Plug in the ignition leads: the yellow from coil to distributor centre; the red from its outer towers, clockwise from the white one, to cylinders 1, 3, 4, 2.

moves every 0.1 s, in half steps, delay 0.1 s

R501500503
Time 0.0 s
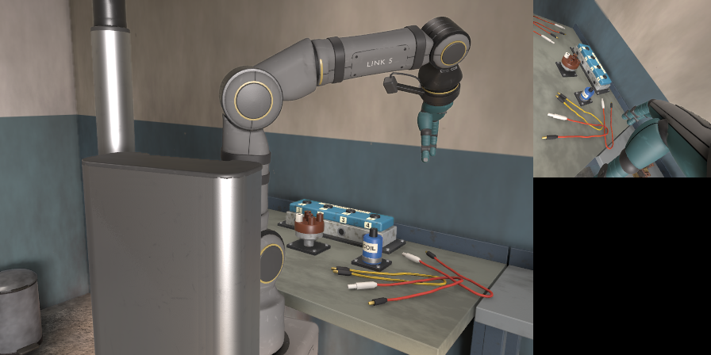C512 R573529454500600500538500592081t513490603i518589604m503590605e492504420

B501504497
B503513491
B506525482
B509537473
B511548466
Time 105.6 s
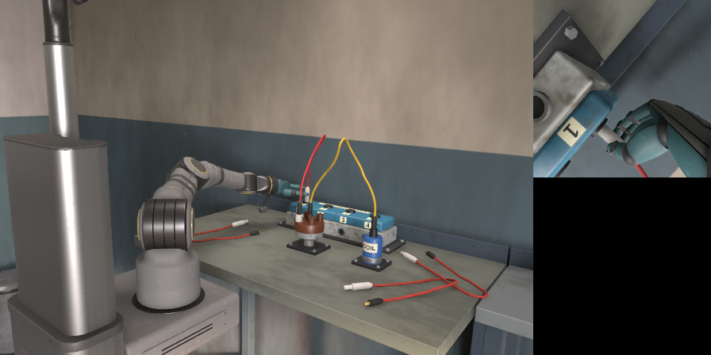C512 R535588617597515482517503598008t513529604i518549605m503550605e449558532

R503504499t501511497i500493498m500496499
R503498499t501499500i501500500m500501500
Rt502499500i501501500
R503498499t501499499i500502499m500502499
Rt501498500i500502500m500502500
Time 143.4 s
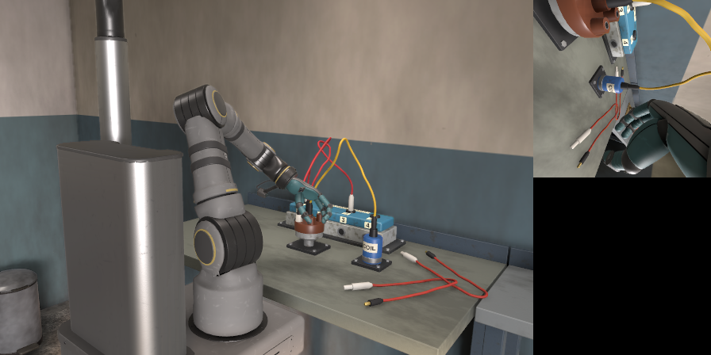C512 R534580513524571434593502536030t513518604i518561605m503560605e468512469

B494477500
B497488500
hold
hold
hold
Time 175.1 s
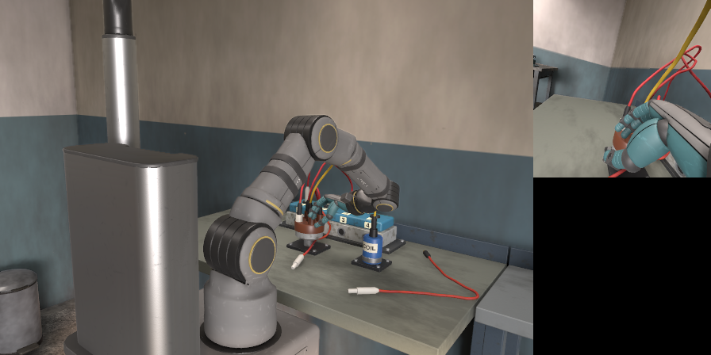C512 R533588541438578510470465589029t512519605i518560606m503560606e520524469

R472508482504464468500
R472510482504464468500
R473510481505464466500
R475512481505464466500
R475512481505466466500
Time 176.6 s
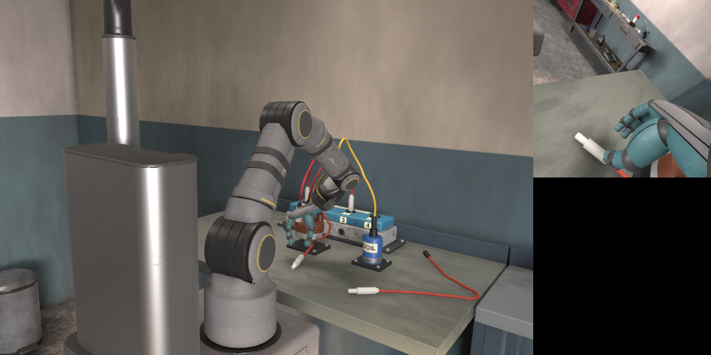C512 R523601533497600496410499544029t512519605i518560606m503560606e508518471

hold
hold
R500506500
R500514500500498500500
R501526503
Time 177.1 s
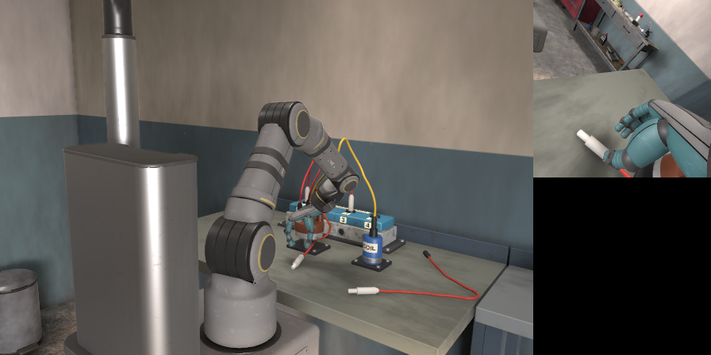C512 R522603533498600496410500544029t512519605i518560606m503560606e508518471

R503532503
R503536503
R502536501
R502532501
R502526501t500504500i500495500m500497500
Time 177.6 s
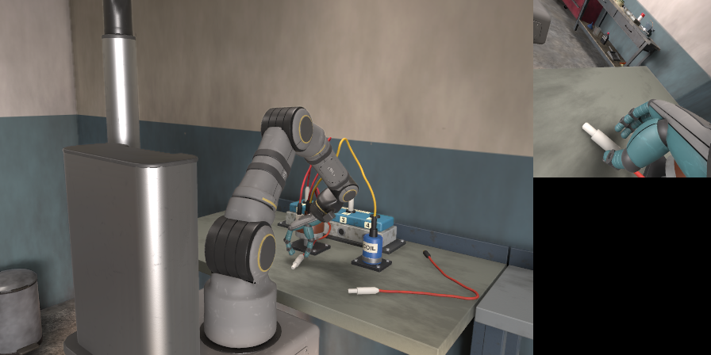C512 R523610533498600496410500543029t512519605i518560606m503560606e510521474

R502520501t500506500i500494500m500494500
R502514501
R500510500t501505499i500496499m500498499
Rt500501500i500499500m500498500
Rm500499500
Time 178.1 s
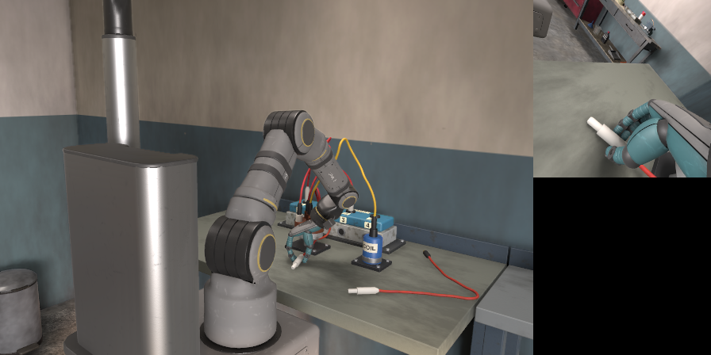C512 R523613534498600496410500543017t513525604i518554605m503555605e510523475

Rt500501500i500497500m500498500
Rt500504500i500494500m500495500
R503498499t500505500i500494500m500495500
Ri500494500m500495500
Rt500501500i500497499m500499500
Rt501508498i500494498m500498499
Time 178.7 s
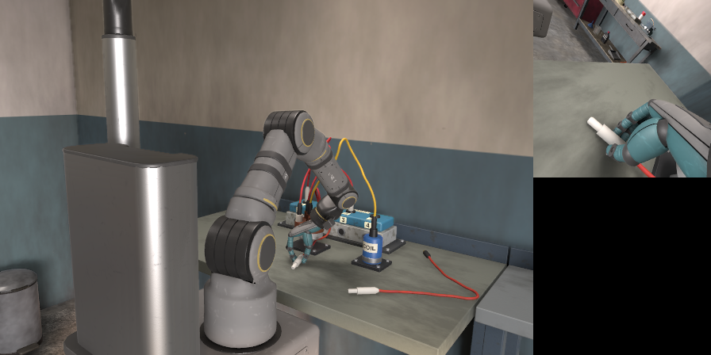C512 R523613534498600496410500543012t513526605i518550606m503550606e510523475

Rt501515495i499491496m500496498
Rt502520492i499488495m500495497
Rt502518493
Rt502518493i499487495m501494497
Rt502516494
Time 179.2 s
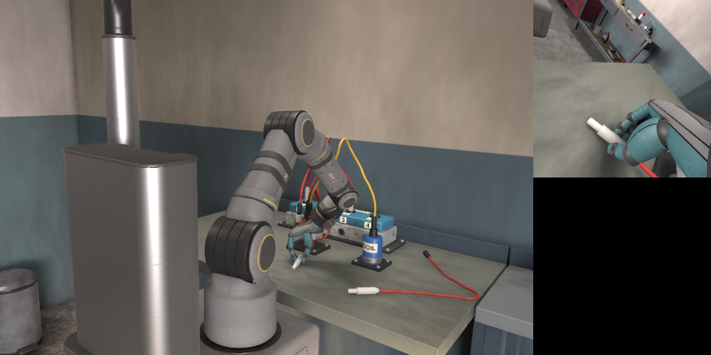C512 R523613533498600496410500543007t513530604i518548605m503549605e510523475

hold
hold
R505482497501502498500
R510468495504508495500
R521460492508516488500
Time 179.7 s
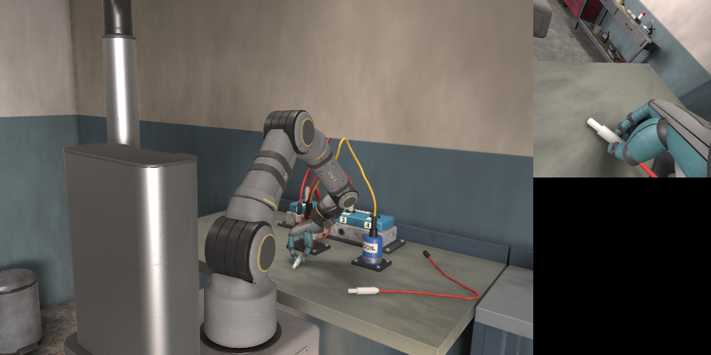C512 R523611533499600497410501544006t513529604i517548605m504549604e510521474

R530464491510524482500
R541472490511532478500
R545480491512536477500
R547486490511536474500
R549488491509536471500
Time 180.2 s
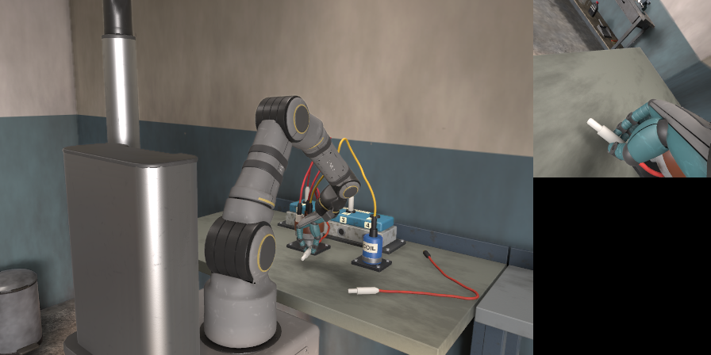C512 R533605532516599503424510565006t512529604i517547605m504549604e506514466

R550490495505536470500
R551490498504536468500
R552488500498536468500
R552484502496534467500
R551478504492532466500
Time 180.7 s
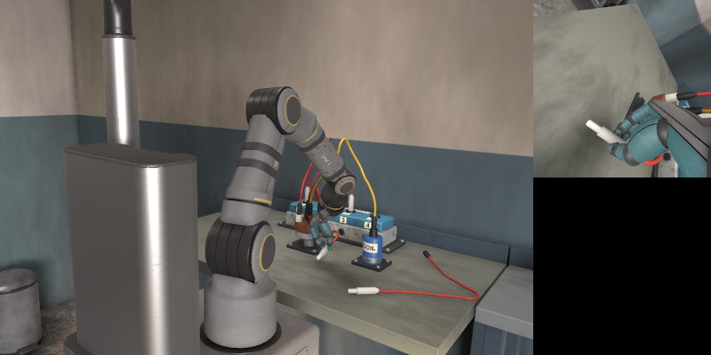C512 R543603531536593498445523580006t512529604i517547605m504549605e501511462

R550474508490530465500
R547468511489528463500
R544466512487526462500
R539462515492524460500
R535462516497522457500
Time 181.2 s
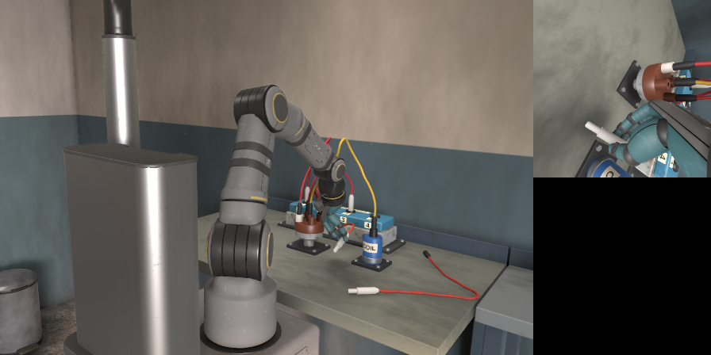C512 R553597533557580482470541586006t511529604i517547605m504549605e494511465

R529462516504516455500t504516494i500489496
R522464516510512455500
R516468516516508457500
R513470517522504459500
R511472518526502460500
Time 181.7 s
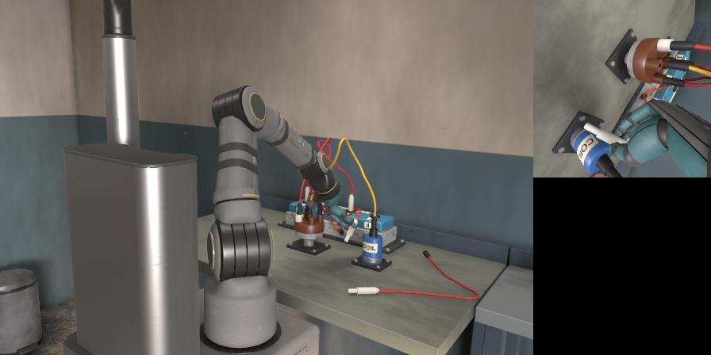C512 R558589536577561481491540591006t512529604i519547605m504550605e483513468

R510474522528498461500t505517494
R510474526531496464500
R515472532533494464500
R521472540535492465500
R530472550534488467500e455574555
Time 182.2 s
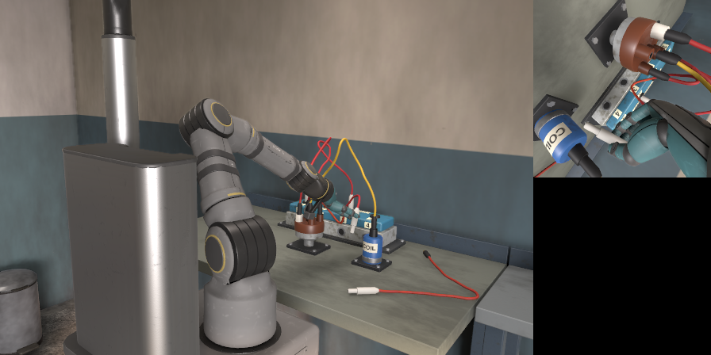C512 R561583542591541494497521598006t512529604i519547605m504550605e466522475

R541474568533486471500e488570561
R555474583533484475500
R567476598530482480500
R574482602525480487500
R575490600521480494500t506517494
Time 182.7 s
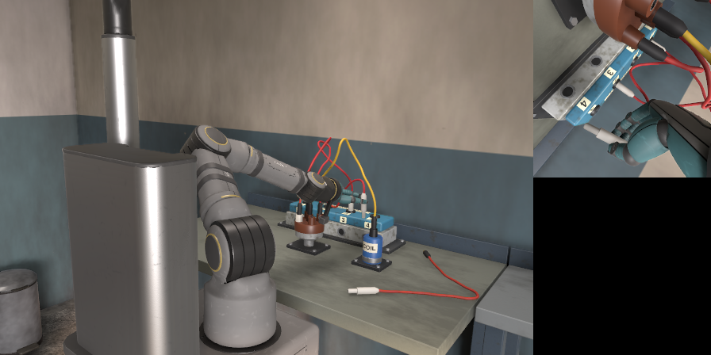C512 R574577563596524514486499599006t512529604i519547605m504550605e470536488

R570500590516480497500
R555512570511484499500
R541522549506488500500
R525520527504494501500
hold
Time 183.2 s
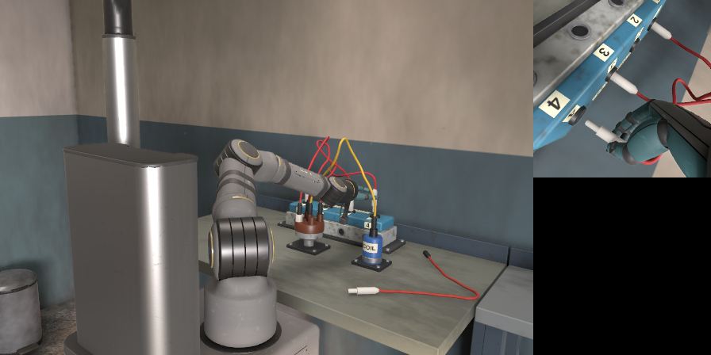C512 R583580576595522524477493597007t514529605i519548606m504549604e485543495

Rm499496499
hold
hold
hold
hold
R503498499
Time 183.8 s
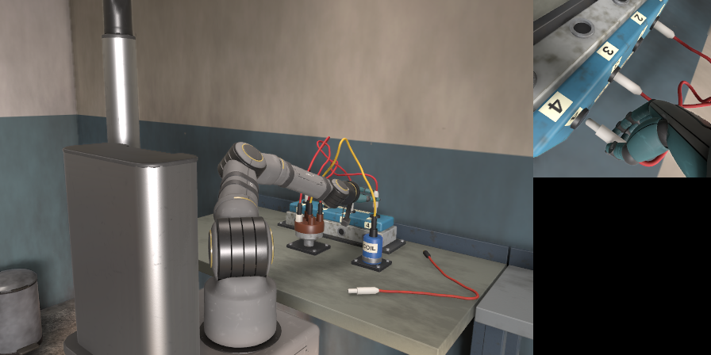C512 R583580576595522524477493597009t515528605i519549606m503549605e486544495

hold
Rt502519492i498486494
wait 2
R502498501490500505500
R503498503480500508500
hold
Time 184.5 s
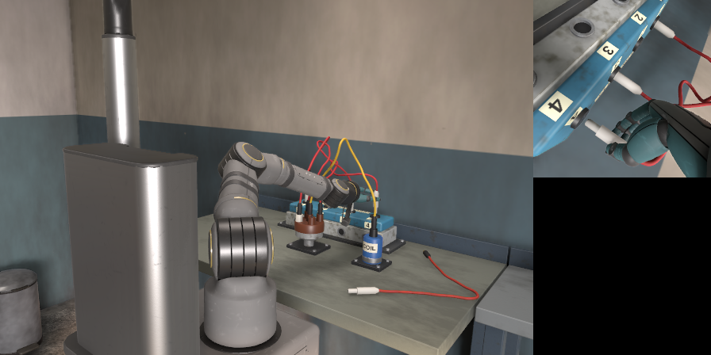C512 R583581576594525523477497597009t514527604i519548606m503549605e488541494

R502500501490500505500
R503502499
R501506498
R503506499
R503508499
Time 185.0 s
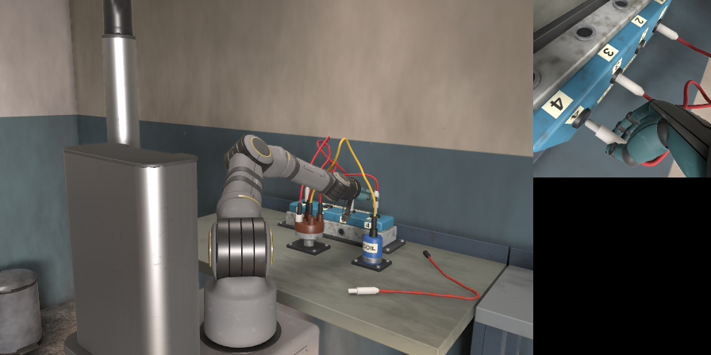C512 R583581576593528522477500597009t514527604i519548606m503549605e490539493

R503508499
R501510498
R501510498
R501510498t502519493i498487495
hold
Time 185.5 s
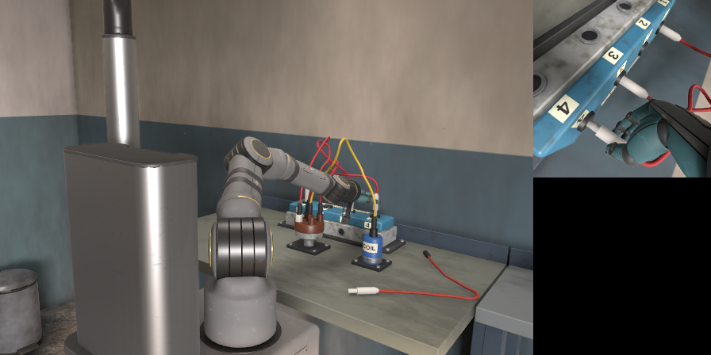C512 R583583576593528522477500597009t514527604i519549606m503549605e489541494

hold
hold
hold
R503506499t504529486i498480490m501492496
R503510499t506539477i497473485m501488494
R503514497t506540476i498472484m501487494
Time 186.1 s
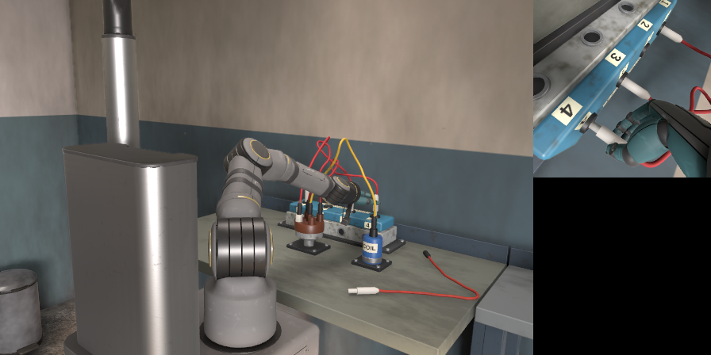C512 R583584576593528522477500597009t513528604i518549606m503549605e489541494

R503516497
R505516497
R505514497
R505516497
R505520497
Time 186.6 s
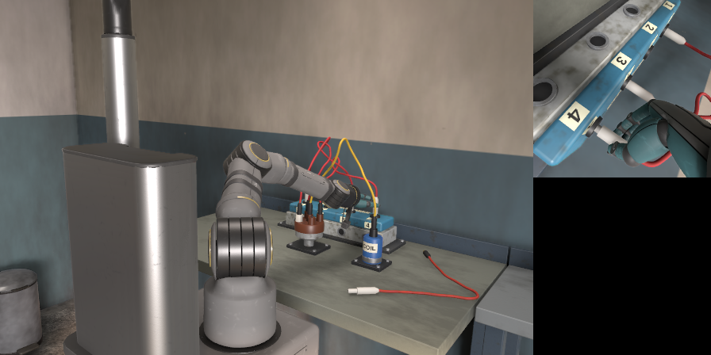C512 R583586576594528522477500597008t512528604i517549606m502549605e489543495

R505522497
R505524497
R505520497
R505524497
hold
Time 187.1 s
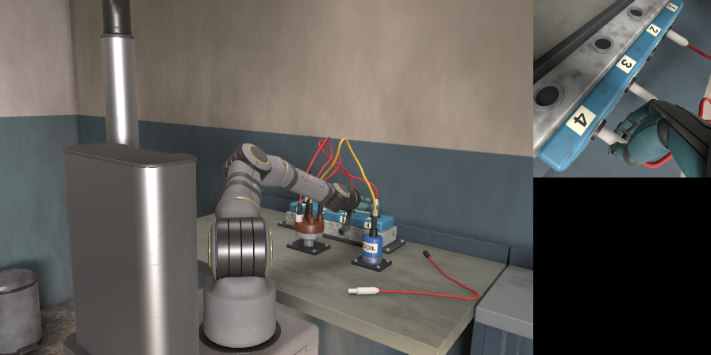C512 R583588576594527523477499597008t511529604i517549606m502549605e489545496

R505520497t508538477i499472484m502486492
R504506499
R503492499
R503488499
hold
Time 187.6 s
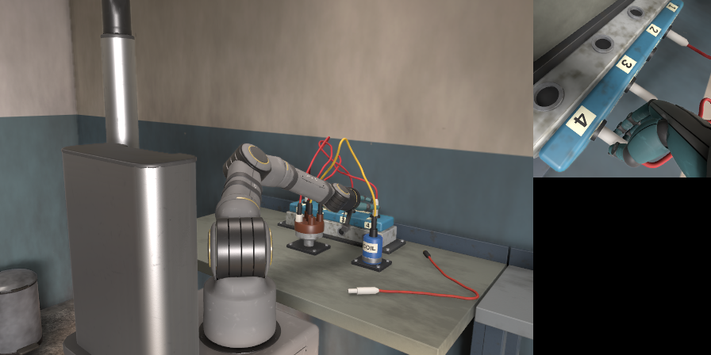C512 R583588576593528522477500597008t512528604i517549606m501548605e489544495

hold
R503494499
hold
hold
R503498499t501522491i499485494m502494497
Rt499500500i499500500m500499500
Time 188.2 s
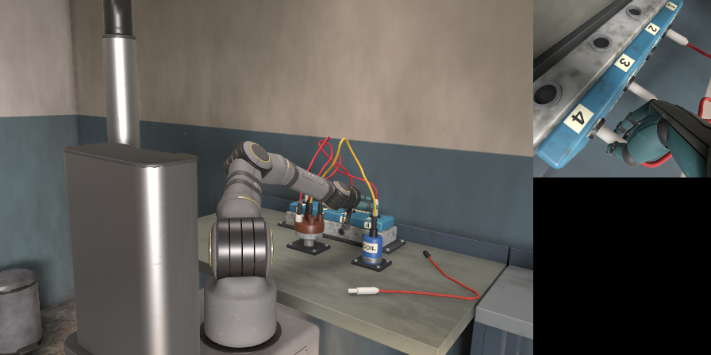C512 R583587576593528522477501597008t513528604i518549606m501548605e489543495

Rt500499500i500501500m500501500
R503500499t500499500i500502500m499501500
Rt500499499m499502499
Rt500498499i500502499m499503499
Rt499494499i500508499m501508499
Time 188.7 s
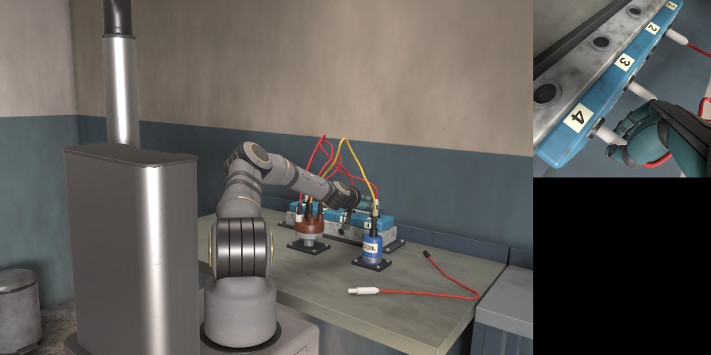C512 R584587576594528522477500597014t513525604i518551606m500551605e489543495

Rt499495500i500507499m501506500
Rt499497501i500505500m502504501
Rt500500501i500501500m502501501
hold
hold
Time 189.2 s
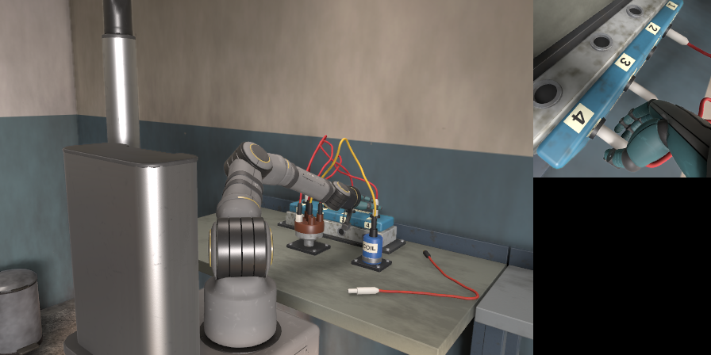C512 R583587576593528522477500597023t513521605i518557605m503557605e489543495

R501500498t500501500m501500500
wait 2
R484494491500498506500
R468490481500496513500
R453484470501492523500
R447482464501488530500
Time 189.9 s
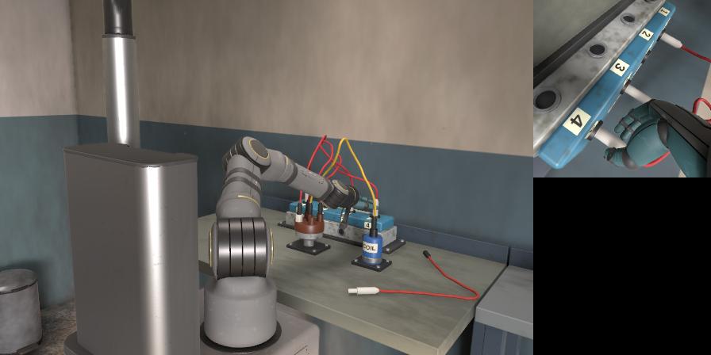C512 R578586573590535524475498597023t513522605i518557605m503557605e488537492

R446480459503482537500
R446480459503478541500t500497500i500502500m500503500
R450480459503476543500i500503500m500504500e550422417
R455478458503474543500t500497500e546438422
R459480457501474542500
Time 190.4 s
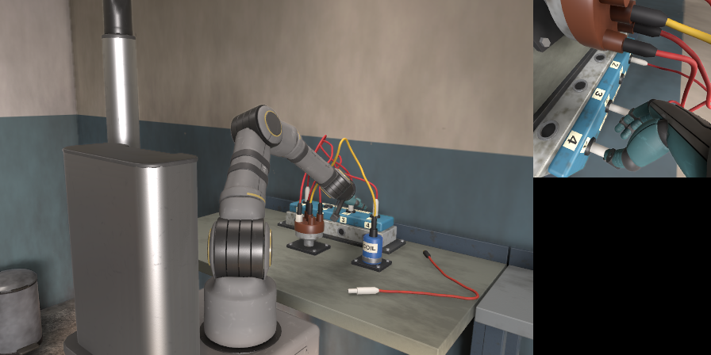C512 R568583566574556537463488592028t513519605i518560605m503560605e496520477

R465482453498476544500
R467486447496476545500
R469488440494478544500
R471494427488482544500
R473496415481484544500
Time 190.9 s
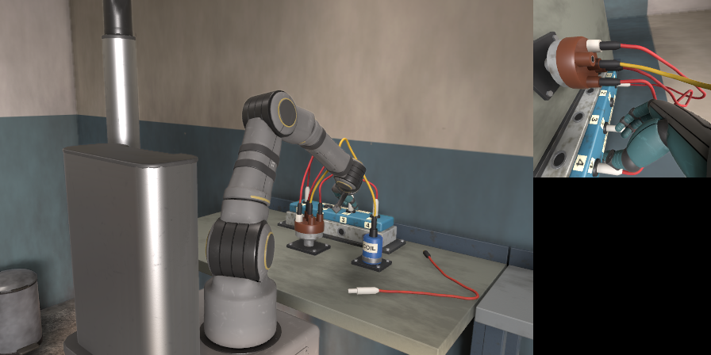C512 R559581555547575545454478586030t513518605i518560605m503561605e501513466

R477502402474490542500
R482508393469494538500
R485516386464498534500
R488524382462502532500
R490538381462508532500
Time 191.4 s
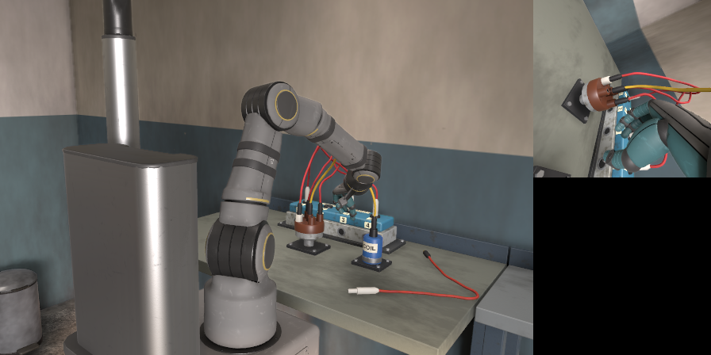C512 R554584531522594527456485588030t513518605i518560605m503561605e500509457

R495554381465514531500
R502564385471522531500
R509566387477530531500
R521552383482534530500
R531536380484536529500
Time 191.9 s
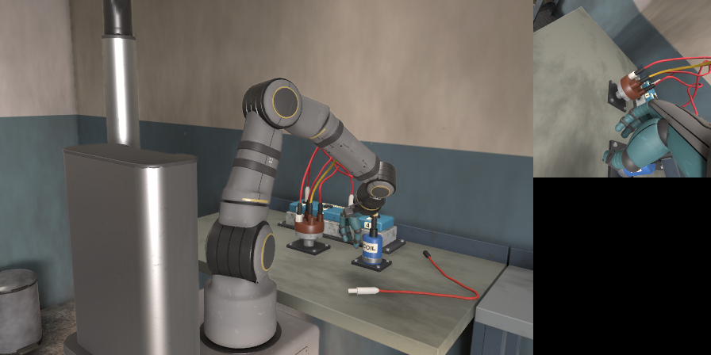C512 R554595509505600508472493596030t513518605i518560605m503561605e502508454

R535526385484534529500
R535522400485528527500
R527526429488520525500
R518528457491514520500
R509522480496506513500
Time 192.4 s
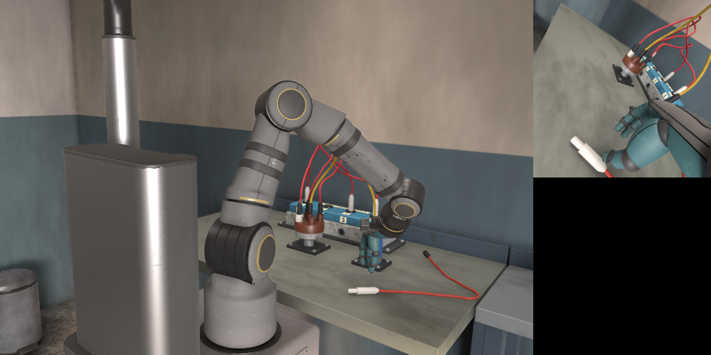C512 R560601490487599500491499600030t513518605i518560605m503561605e507510456

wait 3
R502500501
hold
R503504499
R503510499502502501500
R503520499
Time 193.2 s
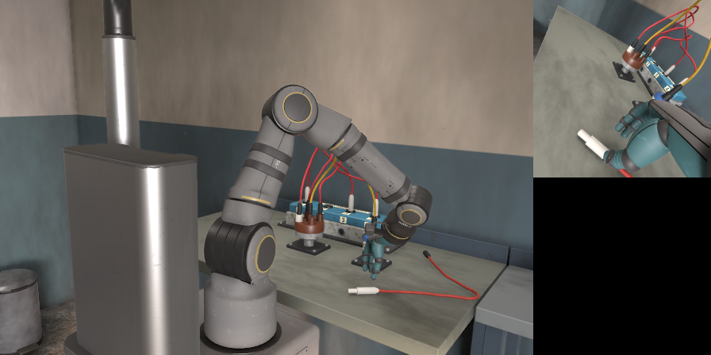C512 R560603488484599499492500600030t513518605i518560605m503561605e509512458

R503530499504500501500
R500536500506500502500
R498538499508500502500
R497534501
R500528500
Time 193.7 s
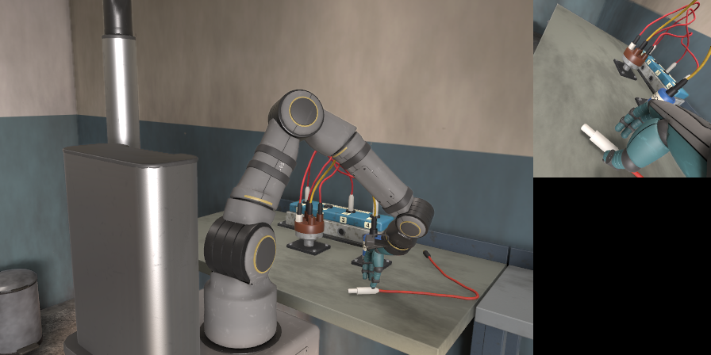C512 R560609488483598503493496600030t513518605i518560605m503561605e513515460

R499522502t500506500i500496500m500495500
R500518500
R500514500i500496500m500495500
Rt500502500i499500500m500499500
Rt500506498i500497499m500498499
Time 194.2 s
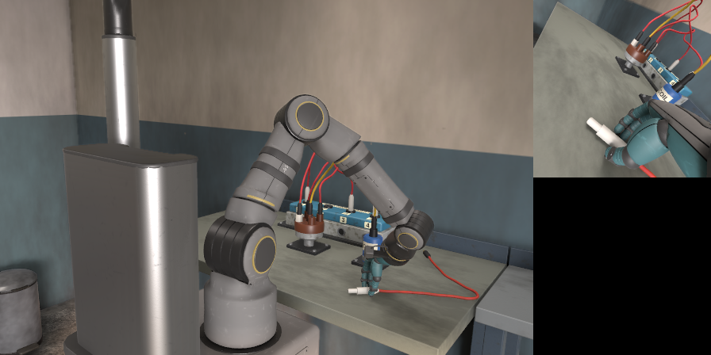C512 R560614489483598504493495600020t513524605i518556605m503556605e515516462

Rt501512496i500493498m500496498
Rt502518494i500489497m500494498
Rt501514496
Rt501511496
Rt500508497
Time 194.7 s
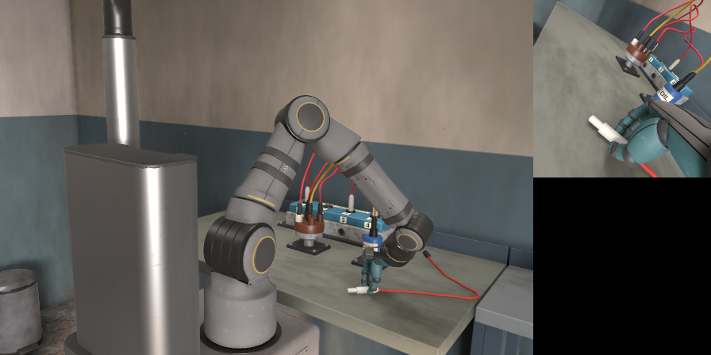C512 R560614489483598504493495600010t513532603i518553604m503554604e515516462

Rt500504499i500495499m500497499
hold
Rt500505499i500495499m500496499
Rt501507498
R492494504501498503500i499495499
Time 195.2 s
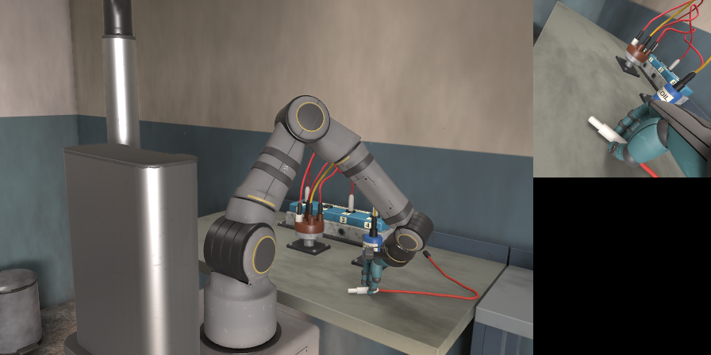C512 R560614489483598504493495600009t513531603i518552604m503553604e515516462

R479482508504494508500
R455470517506488515500i499494498
R431464526510482522500t500508498m500496499
R407466535514476528500
R390474542517474533500
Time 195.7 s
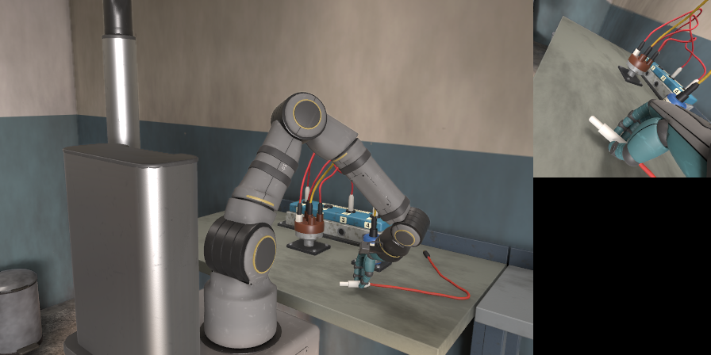C512 R551609492474596506486490599009t513531603i517552605m503552604e512514460

R379482549517472533500t501509497i500493498e482496511
R373488553519472533500t501511496i500492498m501496499
R372492557520472530500t501513495i500491497m501495498
R371494559520474528500t500511496i500492497m500496498
R373496562521476526500t500512495i500491497m500495498
